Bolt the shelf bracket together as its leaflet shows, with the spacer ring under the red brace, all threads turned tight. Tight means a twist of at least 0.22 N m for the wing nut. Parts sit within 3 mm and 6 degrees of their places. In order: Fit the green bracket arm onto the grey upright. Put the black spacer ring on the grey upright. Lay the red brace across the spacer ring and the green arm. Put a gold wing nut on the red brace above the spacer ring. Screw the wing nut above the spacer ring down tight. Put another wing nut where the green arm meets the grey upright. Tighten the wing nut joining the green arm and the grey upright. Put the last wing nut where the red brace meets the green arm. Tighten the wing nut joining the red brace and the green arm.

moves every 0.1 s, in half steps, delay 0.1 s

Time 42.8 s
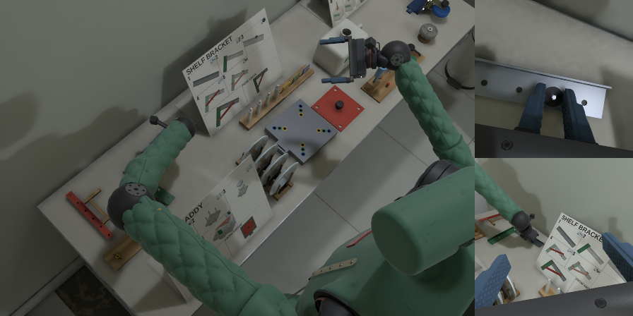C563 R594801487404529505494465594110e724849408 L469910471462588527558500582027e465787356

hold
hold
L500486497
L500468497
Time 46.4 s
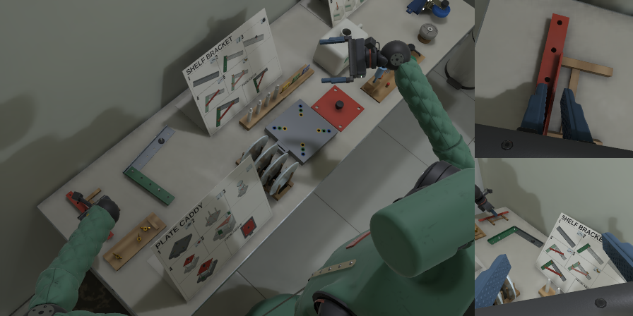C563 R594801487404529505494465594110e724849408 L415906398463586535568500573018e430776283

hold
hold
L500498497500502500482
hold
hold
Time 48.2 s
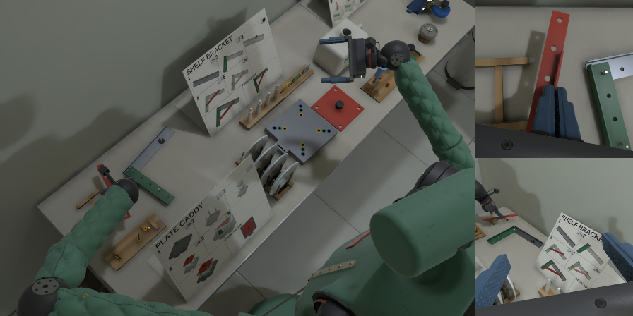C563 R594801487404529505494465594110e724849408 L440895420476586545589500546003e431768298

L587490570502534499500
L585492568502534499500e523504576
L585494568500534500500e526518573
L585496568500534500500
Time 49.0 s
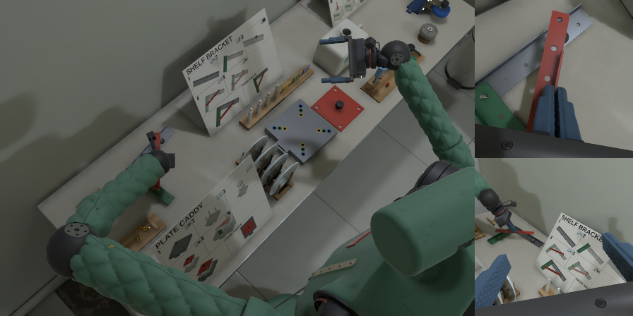C563 R594801488404529505494465594110e724849408 L472897447499586551600500503003e440770324

L503540498e514546512
L499524496
L499510496
hold
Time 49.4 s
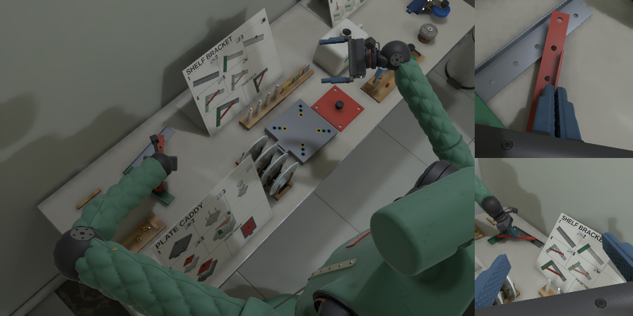C563 R593801487404529505494465593110e724849408 L472904447499586551600499503003e442777324

hold
hold
L502498496498500501500
hold
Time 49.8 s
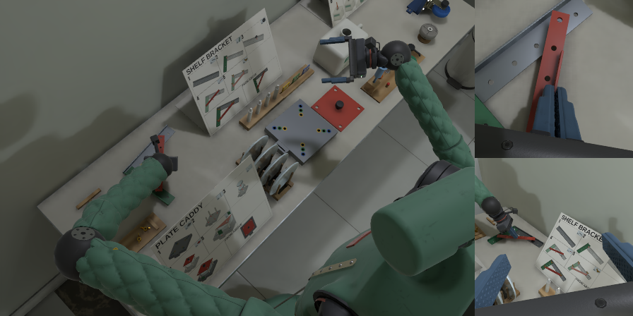C563 R594801487404529505494465594110e724849408 L473904447499586551600500503003e442777325

L502498496
L502498496
L502498496
L500498497
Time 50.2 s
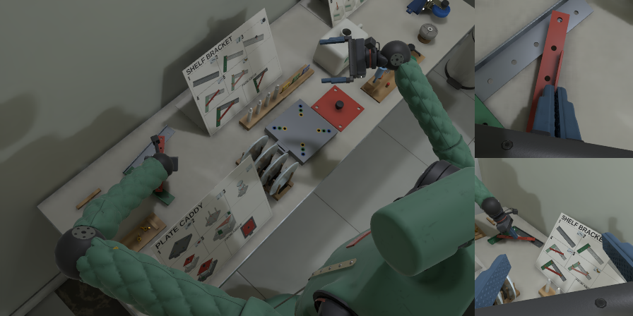C563 R594801487404529505494465594110e724849408 L473904447499586551600500503003e442777325

L500502497
L502506496
L502510496
L500512497
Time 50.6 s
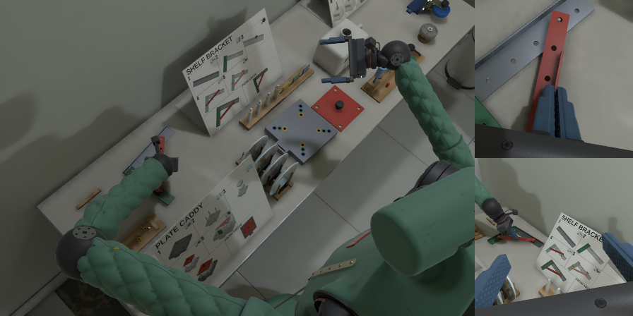C563 R594801487404529505494465594110e724849408 L473906447498586551600500503003e442778325

L500510497
L502508496
hold
hold
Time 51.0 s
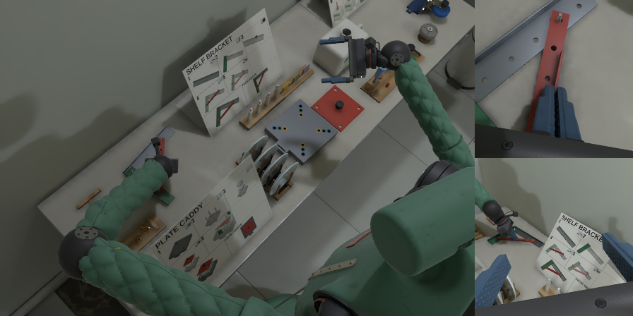C563 R594801487404529505494465594110e724849408 L473908447498586551600500503003e443780325

hold
L499500496500500500511
hold
hold
hold
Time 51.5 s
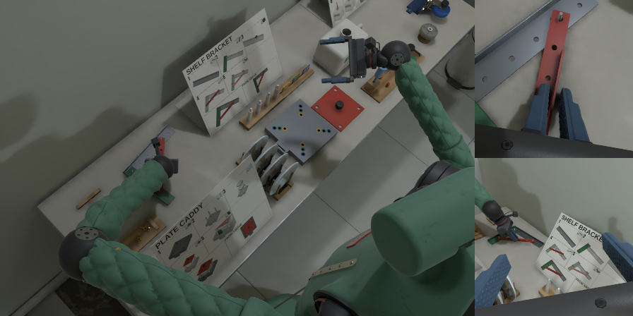C563 R594801487404529505494465594110e724849408 L473908447499586551600500503014e443780326

L500494497
L502478496
L501460494
L498446481497496500500
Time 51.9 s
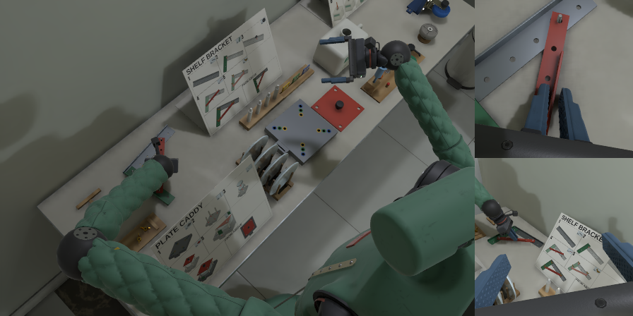C563 R594801487404529505494465594110e724849408 L473904447498586551600500503014e442778325

L496442462493490498500
L490458437486482495500
L485482415481476492500
L485494405477472490500
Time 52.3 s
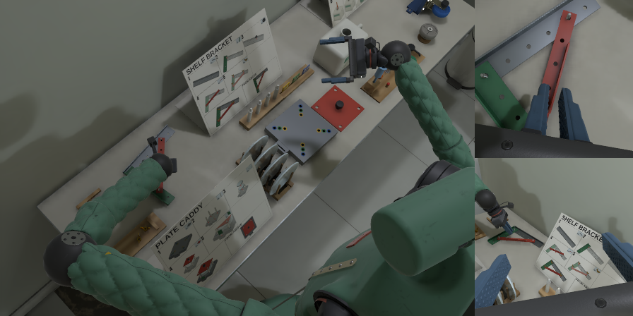C563 R594801487404529505494465594110e724849408 L470896432495591541598497518014e437769318

L483496402475470491500
L484494401475470491500e483510445
L486496400477472490500e483522435
L485496398477472490500
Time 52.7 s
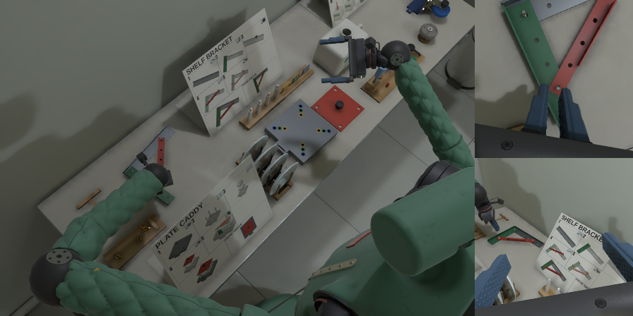C563 R594801487404529505494465594110e724849408 L467896414495597526593495536014e433768304

L484492401477472493500
L487494401475470491500
L487494404475472491500
L487498411478474492500e493490468
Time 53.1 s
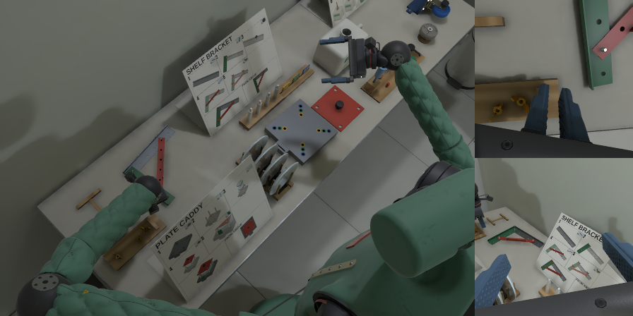C563 R594801487404529505494465594110e724849408 L464895394497600508583498555014e430766293

L490502425482478493500
L494512456489488496500
L497520482496488498500
L500516497500454500500
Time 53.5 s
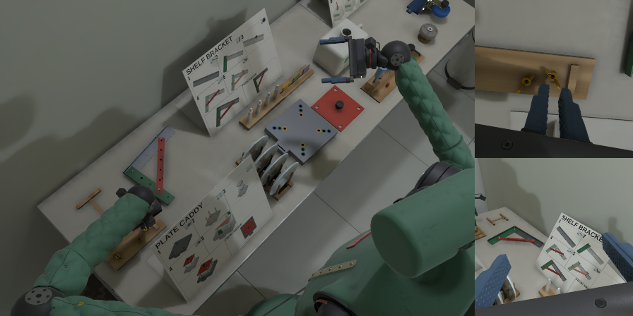C563 R594801487404529505494465594110e724849408 L463897384500600500576500565014e429766289

L500506497500414500500e503528498
L500498497500392500500
L500496497500396500500
L502498496500432500500
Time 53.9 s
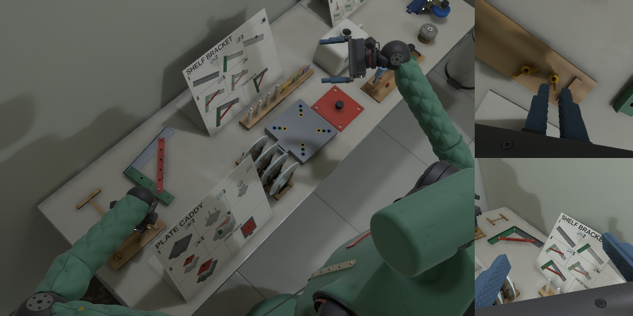C563 R594801487404529505494465594110e724849408 L463898384500600500517500599014e429771285

hold
L500498497
hold
hold
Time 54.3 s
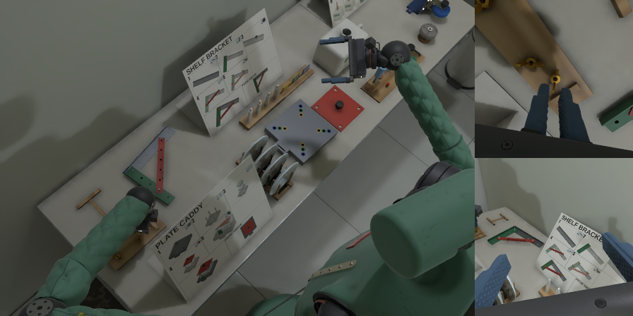C563 R594801487404529505494465594110e724849408 L463898384500600500506500600014e430772285

hold
L499506498500496500500
L498516497500492500500
L498526497501492502500e505516516
L496528498
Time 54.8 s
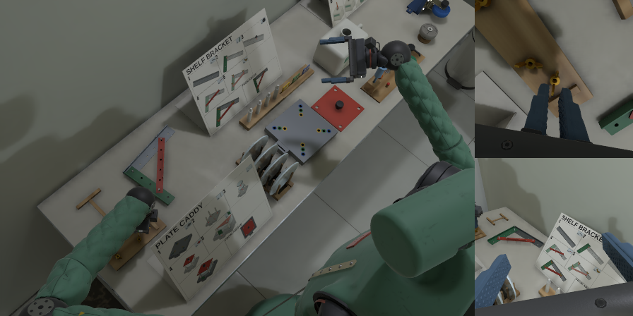C563 R594801487404529505494465594110e724849408 L462901384500600500503500600014e430774286

L499524498500498500500
L500516497
L500506497
hold
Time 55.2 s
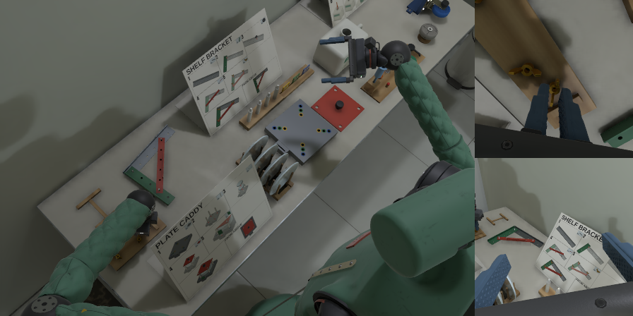C563 R594801487404529505494465594110e724849408 L462906385500600500501500600014e431776287

hold
hold
R485502487500498497460
R466508476501494494460
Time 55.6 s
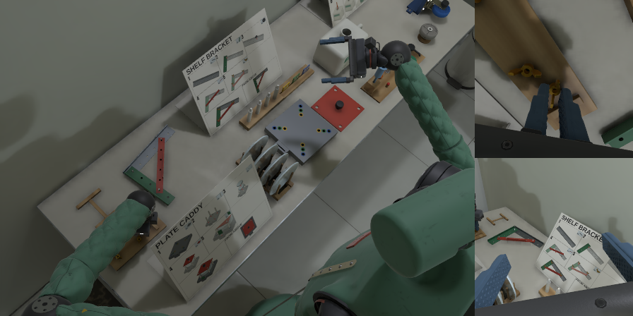C563 R593801486405530504493465593110e724848408 L462906384500600500501500600014e431776287

R442516461501490489460
R422524449502488483460
R411528440503486480460
R411526437501486482460
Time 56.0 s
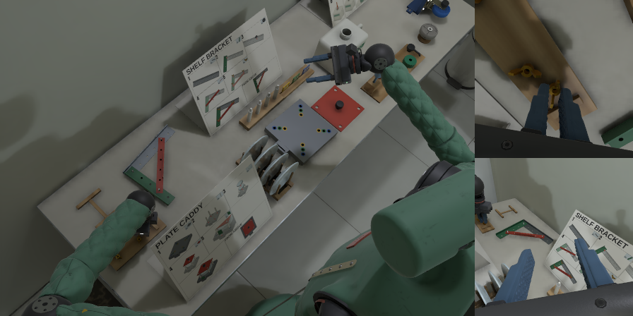C563 R577807477408539497482465592030e722843419 L462906384500600500501500600014e431776287

R410526436501484482470
R411528437503484480500e442478585
R411528437501484479500e428486583
R412526439503484480500e415494576
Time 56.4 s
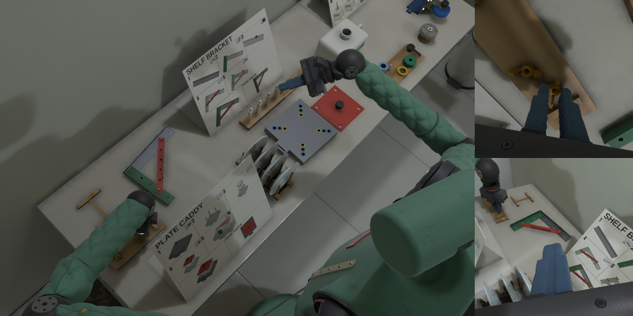C563 R556814463417553486466469589000e713839435 L462906385500600500502500600014e431776287

R412526439503484480500
R410528438501484482500
R410526438501486482500
R412526439503486480500
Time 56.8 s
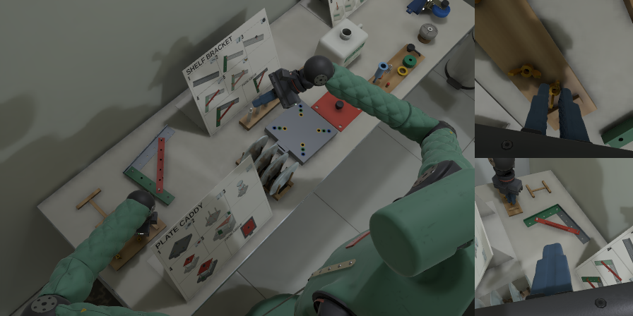C563 R539820453425563479454473584000e693840447 L462906385500600500502500600014e431776287

R412524439503484480500
R410526438501484482500
R411526437501484482500
R416524441503486480500
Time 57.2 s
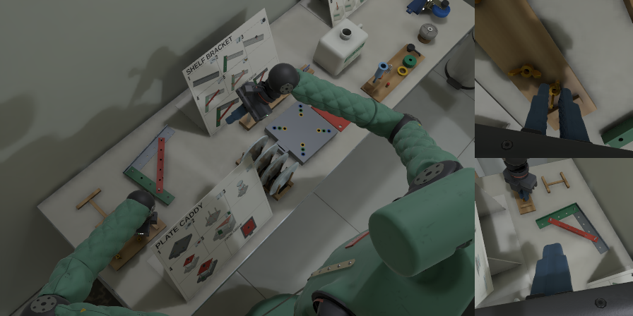C563 R520826441438573472441480578000e667843453 L462906385500600500501500600014e430776287

R415524442503486480500
R414524440501486482500
R414526440501484482500
R415526442503484480500
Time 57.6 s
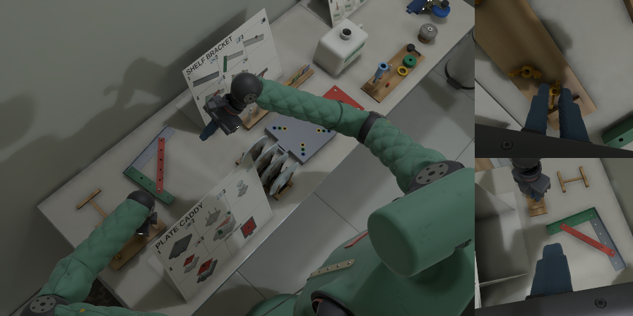C563 R502832429452581467431488571000e641844454 L462906384500600500501500600014e430776287

R413526443503486480500
R416524444501486482500
R425524449501488484500
R437524458502490486500
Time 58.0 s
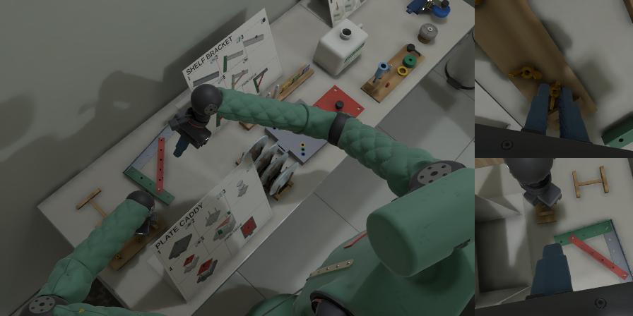C563 R483839417467587463422498563000e615843451 L462906384500600500501500600014e430776287

R466526476502494493500
R491524492
R506516501500500500500
hold
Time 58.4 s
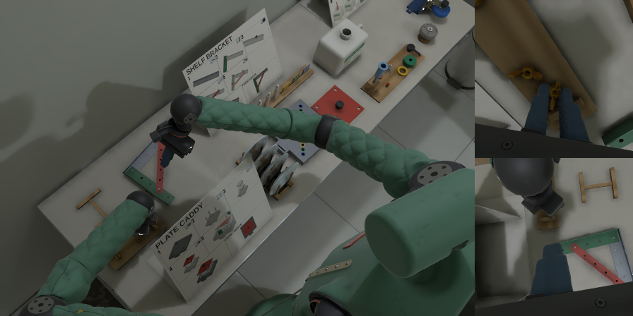C563 R478844414472589463421500561000e610843449 L462906384500600500501500600014e430776287

hold
hold
hold
hold
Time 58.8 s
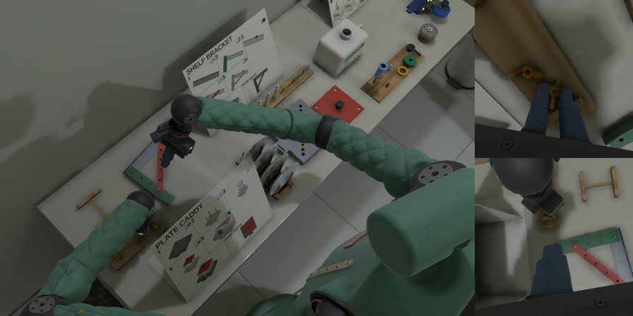C563 R478844414472589463421500561000e610843448 L462906384500600500501500600014e430776287

R506496501
R508494501
hold
hold
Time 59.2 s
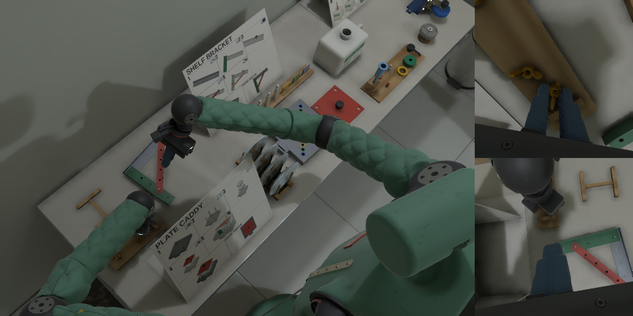C563 R479844414472589463421500561000e610843449 L462906384500600500501500600014e430776287

R503496500
hold
Re493490508
Re500470530
Re504450548
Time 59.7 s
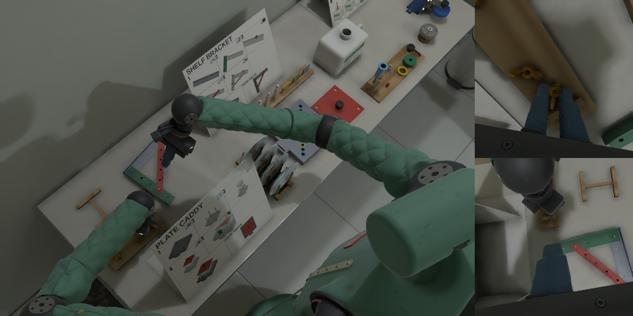C563 R479844414472589463421500561000e611841452 L462906384500600500501500600014e430776287

Re504440555
Re503436553
Re501434550
Re500434546
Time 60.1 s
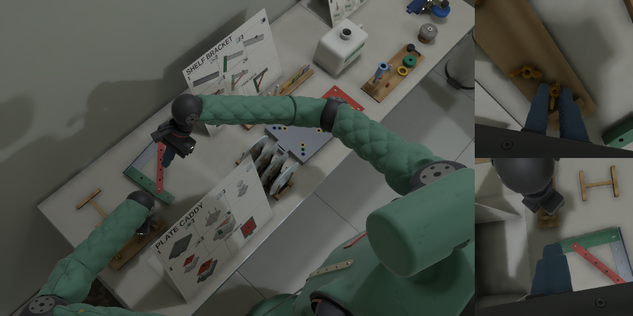C563 R479844414472589463421500561000e613827463 L462906384500600500501500600014e430776287

Re497436542
Re496434541
Re493434536
Re493432533
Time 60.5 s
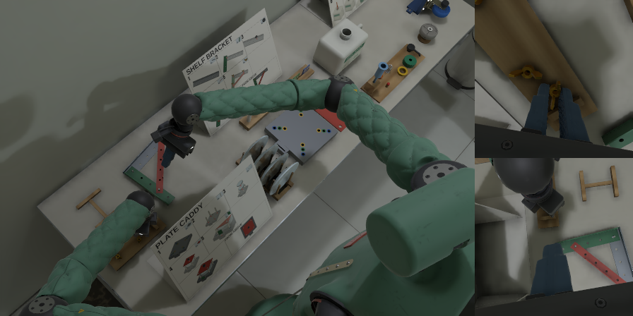C563 R479844414472589463421500561000e614813472 L462906384500600500501500600014e430776287

Re490432530
Re488434527
Re486434524
Re484432522
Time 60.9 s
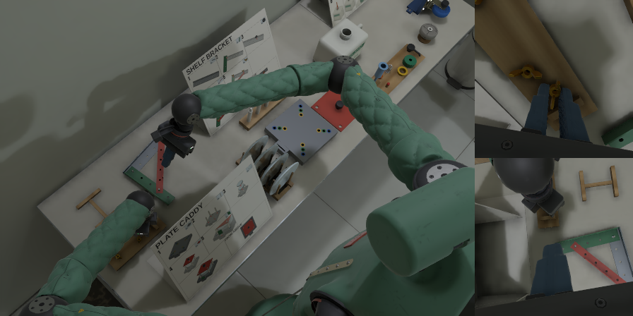C563 R479844414472589463421500561000e613798479 L462906384500600500501500600014e430776287

Re485432519
Re482434516
Re480434513
Re477434510
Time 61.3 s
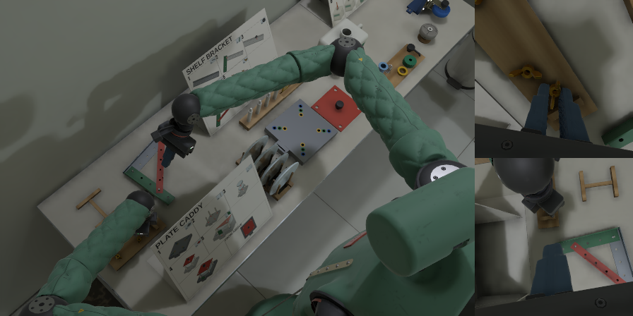C563 R479844414472589463421500561000e611783483 L462906384500600500501500600014e430776286

Re478436507
Re475438504
Re477440503
hold
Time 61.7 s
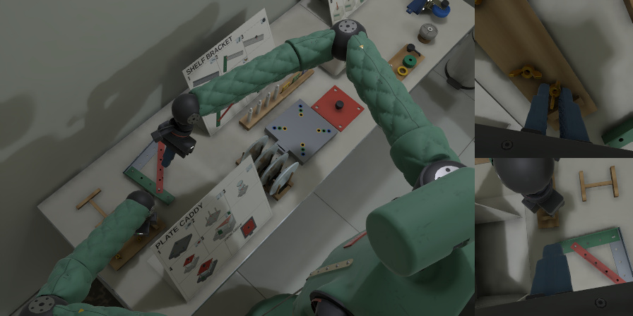C563 R479843414472588463421500561000e608768485 L462906384500600500501500600014e430776287

hold
hold
hold
R504516499e488516494 L503496500500500500487
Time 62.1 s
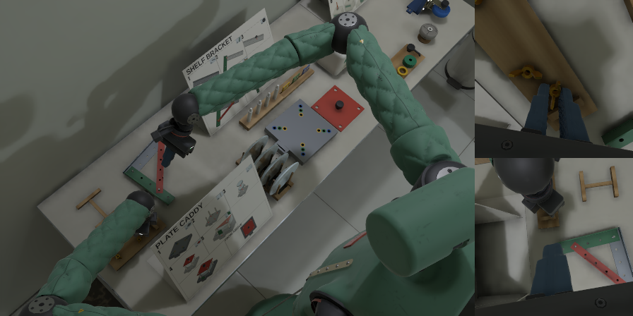C563 R479843414472588463421500561000e607766485 L462906384500600500501500600014e430776287

R504540499e487524493
R503570500e487544490
R503594500e483560485 L502498499
R503606500e485564484
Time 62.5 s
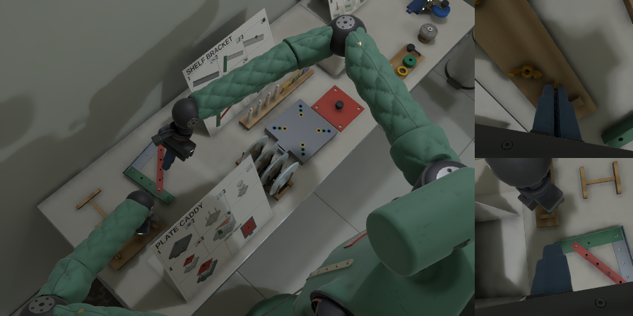C563 R479854415472589463421500561000e606773484 L462906384500600500501500600002e430776286

R503610500e485568481 L502496499
R504610502e483570478 L502480499
R506608501e484568477 L499462498
R504604499e482568473 L476446496
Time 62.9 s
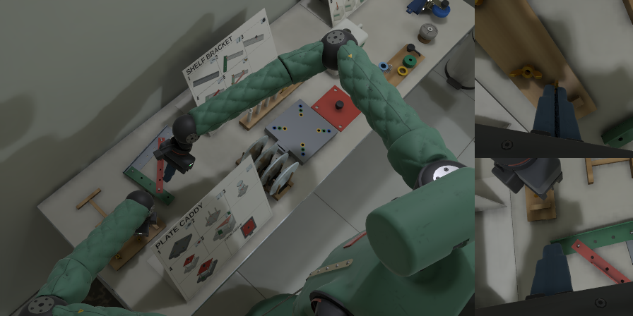C563 R479878415472588463421500561000e604785480 L462904384500600500501500600002e430774285

R504606499e480570470 L448442492
R503598500e482564471 L421458493
R503584500e484556472 L408482502500502500500
R502558499e486542478 L429494542
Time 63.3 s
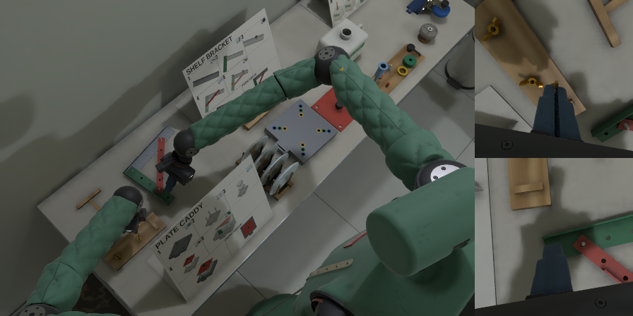C563 R479902415472589463421500561000e602797475 L446894384500600500502500600002e428768280

R501536502e489532483 L462496582
R504520502e490522487 L492494607500502503500
R504510502e490514490 L507492611500504503500
R504506499e490514490 L520492614
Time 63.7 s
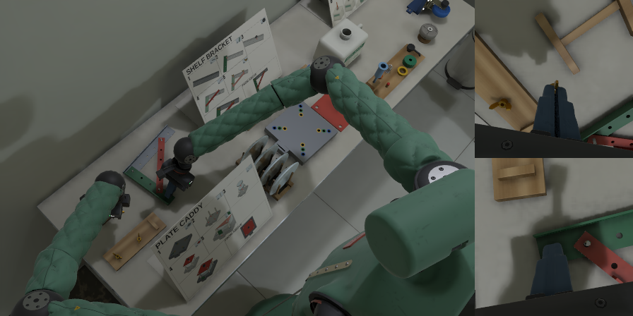C563 R479908415472588463421500561000e601801474 L441894400500600500503500600002e431770296

R503506498e491516489 L523492608
Re491516489 L527494603501502502500
R500502497498500501500 L533494606
L541496605e549532606
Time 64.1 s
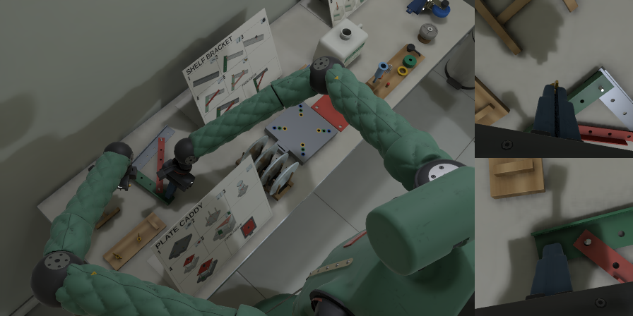C563 R479909415471588463421500561000e601802473 L446893423500600500505500600002e438774317

R503502498500500500500 L544496600e552530604
L549494599e557530603
L553494598e561532599
L556494598e569532599
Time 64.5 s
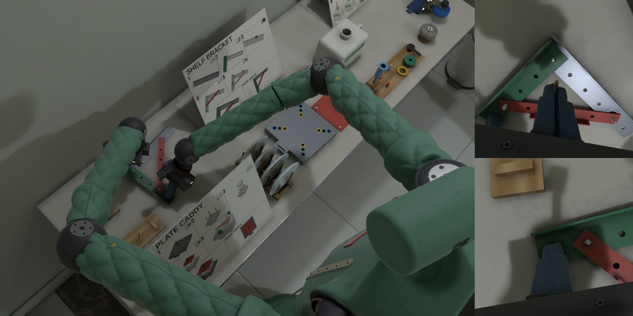C563 R479910415471588463421500561000e601802474 L455893445500600500505500600002e448777336

L554496592500502500500e573534595
L555498591e581538594
R500500497 L550504585e584542589
L534522557e574546569
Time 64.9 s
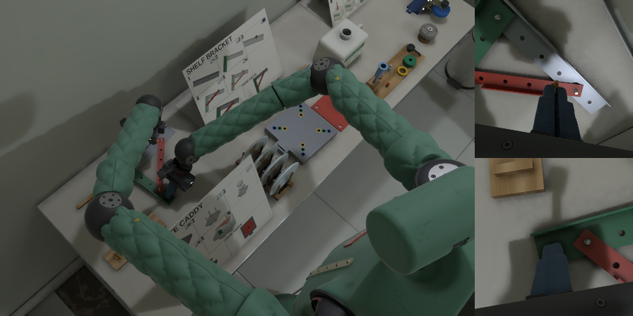C563 R479910415471588463421500561000e601802473 L466894465500600499506501600002e461782353

L516542523
L500540500
L499526496503500500500
L499510496
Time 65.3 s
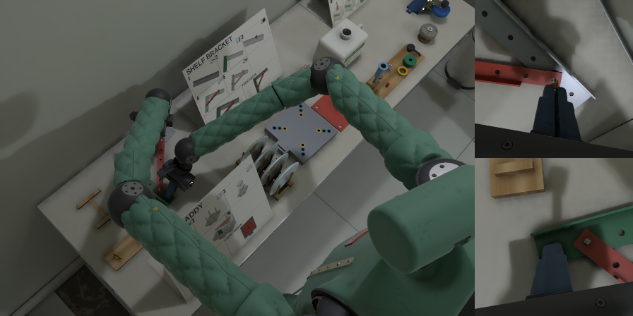C563 R479910415471588462421500561000e601802473 L470901471500600499506501600002e467788357

hold
hold
L500496497
hold
